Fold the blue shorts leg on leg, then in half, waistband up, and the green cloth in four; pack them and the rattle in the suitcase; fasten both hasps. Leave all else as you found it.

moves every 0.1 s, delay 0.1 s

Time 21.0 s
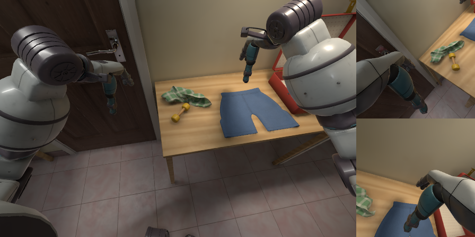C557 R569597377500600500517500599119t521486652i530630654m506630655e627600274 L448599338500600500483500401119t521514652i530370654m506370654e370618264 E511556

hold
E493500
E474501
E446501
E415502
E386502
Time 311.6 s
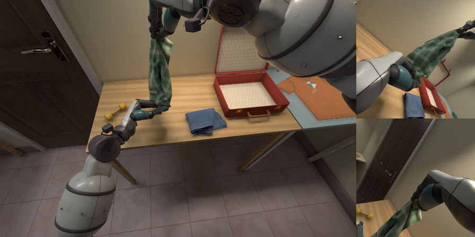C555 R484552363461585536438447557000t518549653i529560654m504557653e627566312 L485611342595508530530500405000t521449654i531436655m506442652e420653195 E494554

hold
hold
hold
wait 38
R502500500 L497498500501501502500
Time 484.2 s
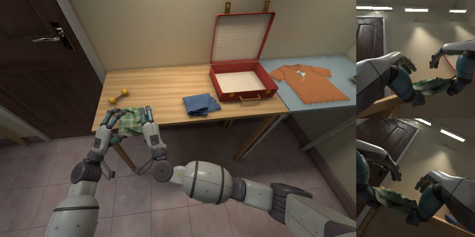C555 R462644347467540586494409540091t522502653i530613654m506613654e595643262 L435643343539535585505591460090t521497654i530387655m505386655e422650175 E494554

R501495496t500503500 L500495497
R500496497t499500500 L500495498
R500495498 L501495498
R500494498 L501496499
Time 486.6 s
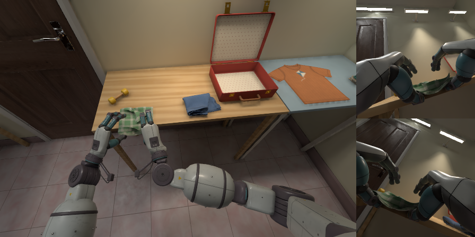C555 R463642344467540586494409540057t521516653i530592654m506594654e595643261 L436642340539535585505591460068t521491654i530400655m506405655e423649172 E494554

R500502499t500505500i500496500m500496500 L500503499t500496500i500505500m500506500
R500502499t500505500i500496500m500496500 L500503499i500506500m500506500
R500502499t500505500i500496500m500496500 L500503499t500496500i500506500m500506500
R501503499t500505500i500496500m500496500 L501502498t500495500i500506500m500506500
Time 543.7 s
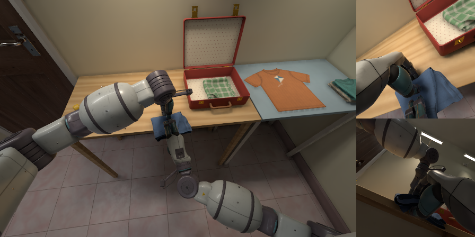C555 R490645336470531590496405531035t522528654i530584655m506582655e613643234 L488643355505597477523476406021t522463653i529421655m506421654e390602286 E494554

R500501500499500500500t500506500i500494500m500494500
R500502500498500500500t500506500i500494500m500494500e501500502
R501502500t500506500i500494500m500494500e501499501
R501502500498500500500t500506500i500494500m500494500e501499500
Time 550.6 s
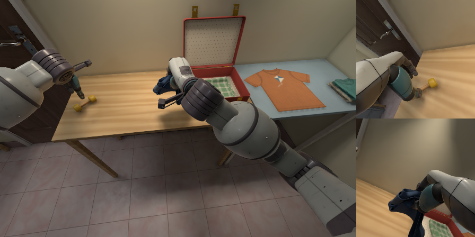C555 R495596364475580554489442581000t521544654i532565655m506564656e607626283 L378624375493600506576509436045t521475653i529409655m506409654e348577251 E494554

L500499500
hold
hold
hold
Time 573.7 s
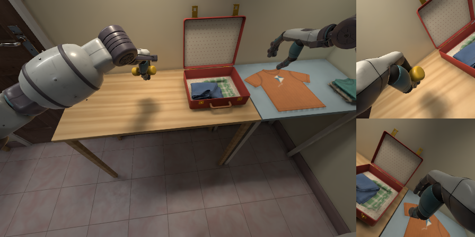C555 R606592395494597523474476594049t522523653i530592654m506593654e667565257 L469607385501599511492511401000t516445650i529445652m506435654e374582285 E494554

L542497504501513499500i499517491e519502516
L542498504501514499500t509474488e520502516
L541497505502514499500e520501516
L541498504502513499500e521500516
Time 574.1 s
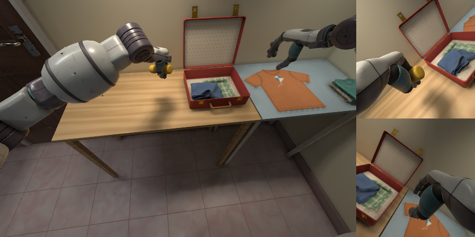C555 R606592395494597523474476594049t522523653i530592654m506593654e667565257 L487605387504599512472512405000t516445650i529445652m506434654e382582293 E494554

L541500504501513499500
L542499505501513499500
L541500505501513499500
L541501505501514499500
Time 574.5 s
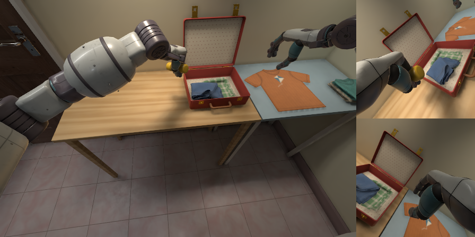C555 R606592395494597523474476594049t522523653i530592654m506593654e667565257 L505605390506599512454514412000t516445650i529445652m506434654e393582300 E494554

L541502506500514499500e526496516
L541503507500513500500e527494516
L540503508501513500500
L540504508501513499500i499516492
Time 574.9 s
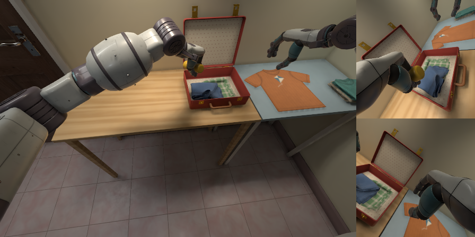C555 R606592395494597523474476594049t522523653i530592654m506593654e667565257 L523607393508599511437514424000t516445650i529445652m506434654e405580308 E494554

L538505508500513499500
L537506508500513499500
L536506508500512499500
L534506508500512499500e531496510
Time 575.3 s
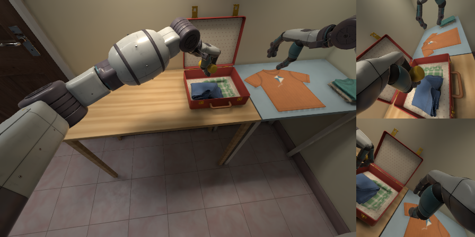C555 R606592395494597523474476594049t522523653i530592654m506593654e667565257 L542609397511599508422514439000t516444650i530445652m506434654e419580313 E494554

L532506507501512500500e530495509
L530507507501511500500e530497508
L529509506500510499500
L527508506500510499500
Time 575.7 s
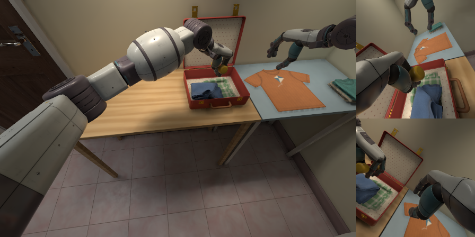C555 R606592395494597523474476594049t522523653i530592654m506593654e667565257 L553612399512599506414514451000t516444650i530445652m506434654e433578317 E494554

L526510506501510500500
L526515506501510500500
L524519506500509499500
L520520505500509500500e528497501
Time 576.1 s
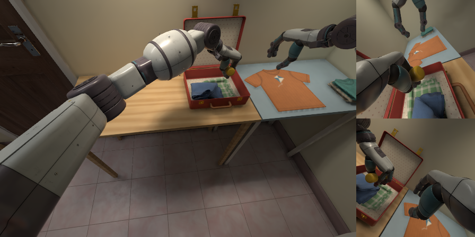C555 R606592395494597523474476594049t522523653i530592654m506593654e667565257 L565618402513599504407514465000t516444650i530445652m506434654e447579318 E494554

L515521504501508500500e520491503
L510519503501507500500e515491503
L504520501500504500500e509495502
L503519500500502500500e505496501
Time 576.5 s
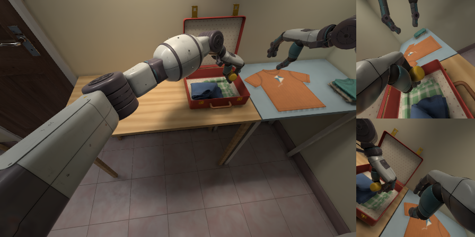C555 R606592395494597523474476594049t522523653i530592654m506593654e667565257 L570627403513599503404514475000t516444650i530445652m506434654e455576319 E494554

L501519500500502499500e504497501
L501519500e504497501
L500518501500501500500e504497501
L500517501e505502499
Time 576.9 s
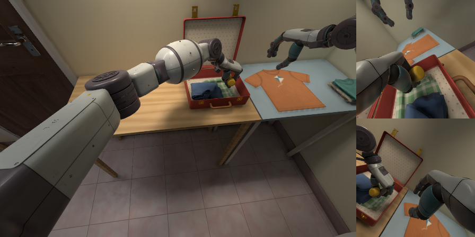C555 R606592395494597523474476594049t522523653i530592654m506593654e667565257 L570636403514599503404514477000t516444650i530445652m506434654e457575320 E494554

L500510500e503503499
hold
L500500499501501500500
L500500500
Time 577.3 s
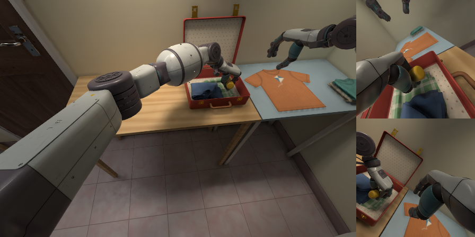C555 R606592395494597523474476594049t522523653i530592654m506593654e667565257 L570638403514599503404514478000t516444650i530445652m506434654e458576320 E494554

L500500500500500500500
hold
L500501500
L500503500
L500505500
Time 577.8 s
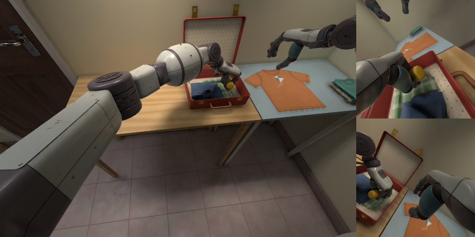C555 R606592395494597523474476594049t522523653i530592654m506593654e667565257 L570639404514599503404514478000t516444650i530445652m506434654e458576319 E494554

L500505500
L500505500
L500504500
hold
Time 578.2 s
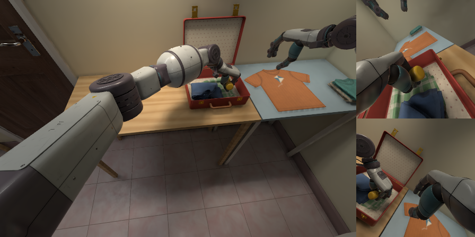C555 R606592395494597523474476594049t522523653i530592654m506593654e667565257 L570641403514599503404514478000t516444650i530445652m506434654e458577319 E494554

hold
L500500500
hold
Lt507480491i499512494m500508496
Lt503493498i500504499m500503499
Lt500501500i500499500m501500500
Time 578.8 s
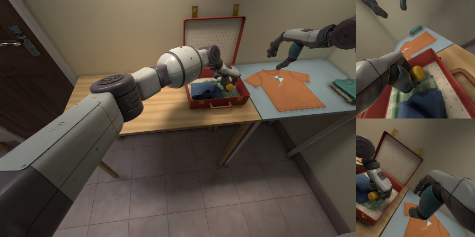C555 R606592395494597523474476594049t522523653i530592654m506593654e667565257 L570641403514599503404514478000t515445650i530445652m505434654e458577319 E494554

Lm501500500
Lt500501500m500500499
Lt501501500i500499500m500499499
Lt501503500i500497500m500498499
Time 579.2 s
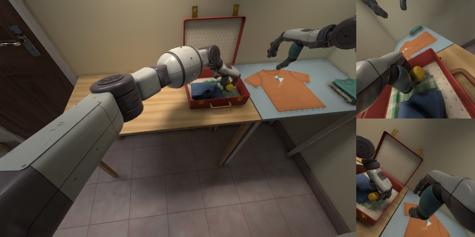C555 R606592395494597523474476594049t522523653i530592654m506593654e667565257 L570641403514599503404514478000t514446650i530444652m506432654e458577319 E494554

Lt502509501i501487503m500494500
Lt505516502i501481502m500492500
Lt506517503i501484502m500491500
Lt504511502i500489500m500494500
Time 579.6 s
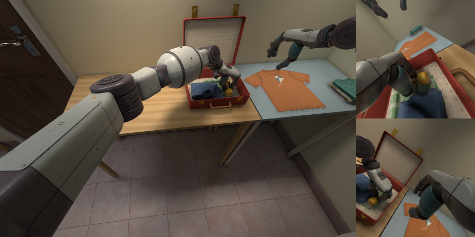C555 R606592395494597523474476594049t522523653i530592654m506593654e667565257 L570641404514599503404514478014t518460652i531427654m506423654e458577319 E494554

Lt503505501i499494500m500498500
Lt502501501
hold
Lt500498500
hold
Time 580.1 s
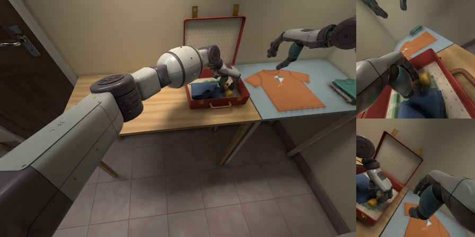C555 R606592395494597523474476594049t522523653i530592654m506593654e667565257 L570641404514599503404514478022t521463653i530421654m506421654e458577319 E494554

Lt500499500
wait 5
Rt500496500i500504500m500504500 L500495500
Ri500505500m500505500 L500490500
Rt500496500 L500487500
L500487499
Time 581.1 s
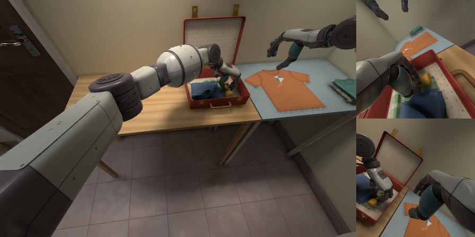C555 R606592395494597523474476594056t521520653i530596654m506597654e667565257 L570638404514599503404514478022t521463653i530421654m506421654e457576319 E494554

L500486500
L500485500
L500484500e496488504
L500484500500499500500e494484505
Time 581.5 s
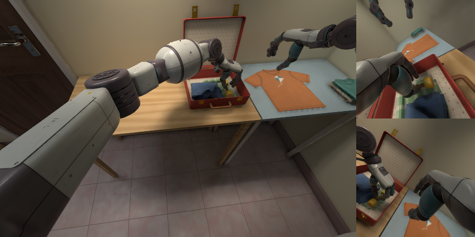C555 R606592395494597523474476594058t521519653i530597654m506598654e667565257 L570632403514599503404514478022t521463653i530421654m506421654e456572321 E494554

L498483499500497500500e488485505
L495482497500495499500e481487504
L492481496500494498500
L489479496500493498500
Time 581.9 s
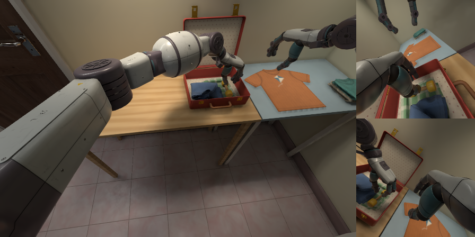C555 R606592395493597523474476594058t521519653i530597654m506598654e667565257 L569625402514599505405515472022t521463653i530421654m506421654e448566322 E494554

L486481495500493499500
L484481494500493499500
L483484493500493499500
R500499501 L483487493500492499500
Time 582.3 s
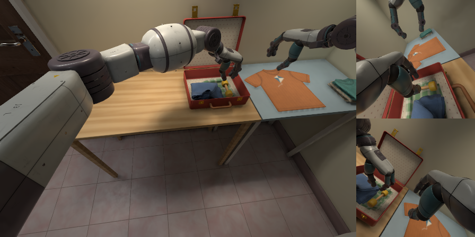C555 R606592395493597523474476594058t521519653i530597654m506598654e667565257 L563616400515599507409517462022t521463653i530421654m506421654e436560323 E494554

R498496503501500500500 L482489493500492499500e473484499
R496493505503500501500 L481491492500492499500
R494491507504500501500 L479490493501491499500
R493490508504501501500 L478492492500491499500
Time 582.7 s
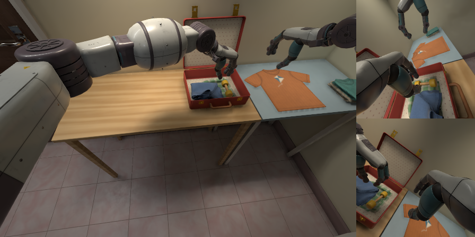C555 R605590397493596526475473593058t521519653i530597654m506598654e667566258 L555612397516598510415518451022t521463653i530421654m506421654e424554321 E494554

R492488509504501501500 L477491491500491499500
R492487509505501501500 L475493491500491499500e472492493
R491486510506501501500 L474493491501491499500e472493492
R489486511506500501500 L474493490501491499500
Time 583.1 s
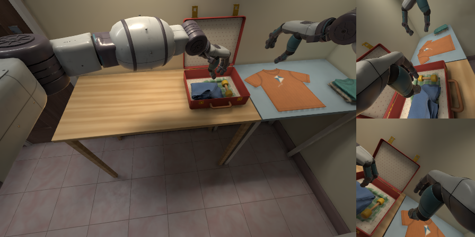C555 R602584401491594533477466591058t521519653i530597654m506598654e665569261 L545608394516598513423521440022t521463653i530421654m506421654e411551318 E494554

R488487512506500501500 L473494489500491500500
R487487513506501501500 L473495490500491500500
R486487513507501502500 L473496490500491499500
R486488513508501502500 L472497490500491499500e475502488
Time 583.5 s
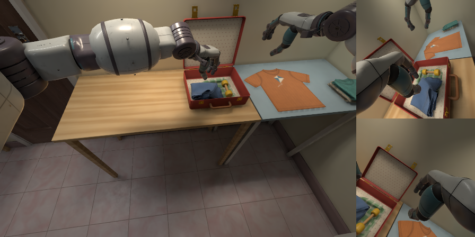C555 R596578406490591541478458588058t521519653i530597654m506598654e661574266 L533605389515597517432522430022t521463653i530421654m506421654e400553313 E494554

R485489513508501501500 L473497490501491500500e476501488
R483490514508501501500 L474497490501491500500e478503488
R482493514507501501500 L475499490500491500500e480505488
R481494515506502501500 L476500491500492500500e481504488
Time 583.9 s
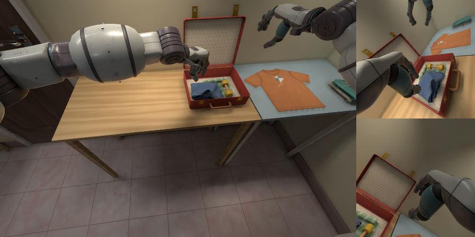C555 R589573412488585551480448583058t521519653i530597654m506598654e656581271 L521604385514597520443524421022t521463653i530421654m506421654e390555307 E494554

R481494515506502501500 L477501491501492500500e481504488
R480495514506502501500 L478501490501493500500
R479495513505502501500 L478500491501493500500
R479495513505502501500 L478499492501494500500
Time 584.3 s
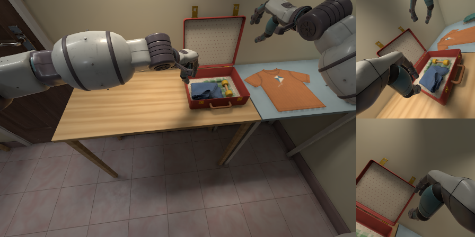C555 R581571419488581558483441579058t521519653i530597654m506598654e648588278 L511604380512597523453526416022t521463653i530421654m506421654e382557301 E494554

R479496513506502500500 L480500491501494499500
R478496512506502500500 L480501491501494500500
R478496511505502501500 L481501492501494500500e488501490
R479497511505502501500 L482500493501494500500e487499490
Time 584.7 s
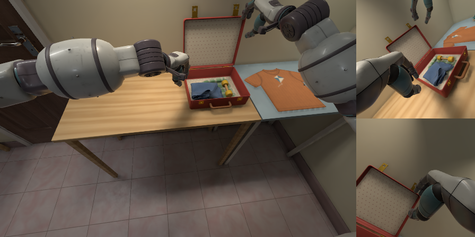C555 R571569424488576564486435575058t521519653i530597654m506598654e639596285 L502604377511596526461528412022t521463653i530421654m506421654e376559296 E494554

R480498511505502500500 L484500492501495500500
R481499510504502500500 L484500493501495500500
R481499509504502501500 L485500493501496500500
R482499509504502501500 L485500494501496500500
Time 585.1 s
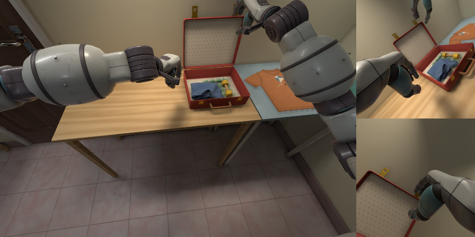C555 R563568429489572569489430571058t521519653i530597654m506598654e629602290 L495604374510595528468530410022t521463653i530421654m506421654e371560291 E494554

R484499508504501500500 L487500494500496500500
R485500507503501500500 L488500495500496500500
R487500506503501500500 L490501495501497500500e494499494
R488500504 L491501496501497500500
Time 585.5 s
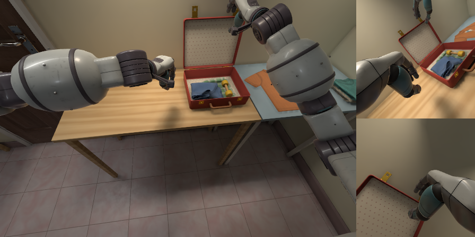C555 R556567432490568572491427568058t521519653i530597654m506598654e622606293 L489604371509595529474531409022t521463653i530421654m506421654e367560288 E494554

R493500502 L494500498
hold
Re501499499
hold
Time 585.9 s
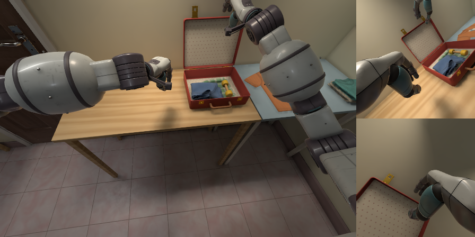C555 R553567433490567573491426567058t521519653i530597654m506598654e620606294 L487604370508595530476531408022t521463653i530421654m506421654e367560287 E494554

R500500501
R498501503
R497500505
R496501507
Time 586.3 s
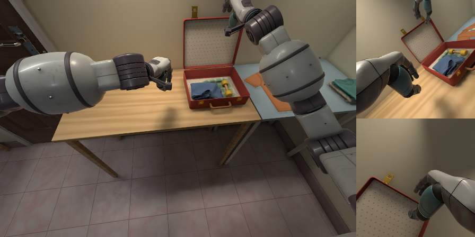C555 R553567434490567573491426567058t521519653i530597654m506598654e619606295 L487604371508595530475531408022t521463653i530421654m506421654e367560287 E494554

R495501508
R494501509
R493500510
R493502511
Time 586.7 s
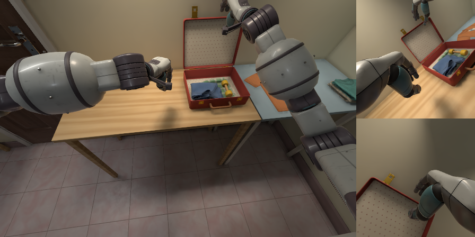C555 R551568438490567573491426567058t521519653i530597654m506598654e616606298 L487604371508595530475531408022t521463653i530421654m506421654e367560287 E494554

R493503512e492500507
R494504512e492500507
R494503513501501500500e491500507
R494504514e489499508
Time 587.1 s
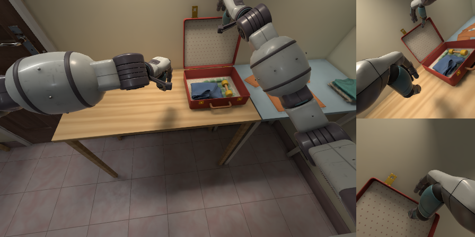C555 R548569443490567573491426567058t521519653i530597654m506598654e612606301 L487604370508595530475531408022t521463653i530421654m506421654e367560287 E494554

R493505515e489500508
R494507515e489500507
R495508513e490501506
R497508509
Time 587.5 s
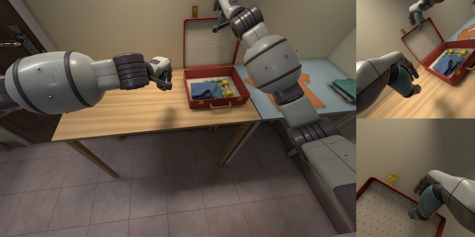C555 R545572449491567574491426566058t521519653i530597654m506598654e607605304 L487604370508595530475531408022t521463653i530421654m506421654e367560287 E494554

R498510504
R499509501
R500510500 L500500499
R500511500
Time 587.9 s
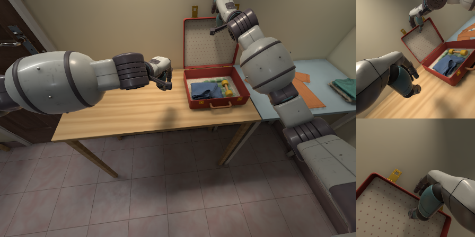C555 R544575451491567574491426566058t521519653i530597654m506598654e606607304 L487604370508595530475531408022t521463653i530421654m506421654e366560287 E494554

R500511500
R500510500
R501509500
hold
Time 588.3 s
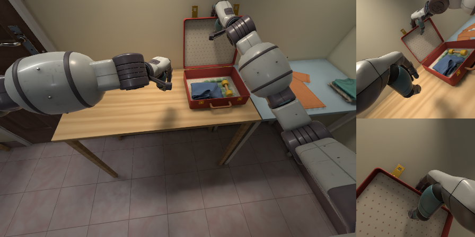C555 R544580451491567574492426566058t521519653i530597654m506598654e605609302 L487604370508595530475531408022t521463653i530421654m506421654e366560287 E494554

hold
hold
R499500500
hold
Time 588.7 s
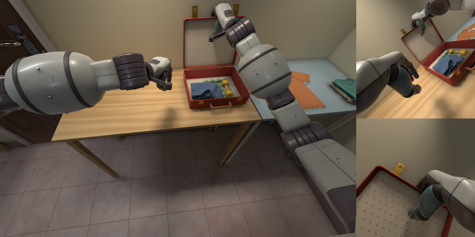C555 R544580451491567574492426566058t521519653i530597654m506598654e605610302 L487604370508595530475531408022t521463653i530421654m506421654e366560287 E494554

R499500501
hold
hold
hold
R500499495t500505500i500497500m500497500
